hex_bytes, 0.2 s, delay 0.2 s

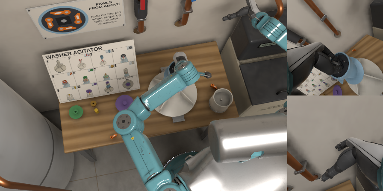R 356 1090 752, -75 57 33, 40 0 92, 96, tips 15 -12 123, 21 106 124, 4 107 126. L 155 1217 534, 0 100 -1, 18 -1 -98, 13, tips 15 -28 124, 15 -66 126, 7 -45 65. Base. Camera 1541, 0 95 32, 100 0 0

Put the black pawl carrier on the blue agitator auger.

8008008008008008000008008008008008008008008008007F7800800800800800D5F7FE8158038007F3800800800800800800800
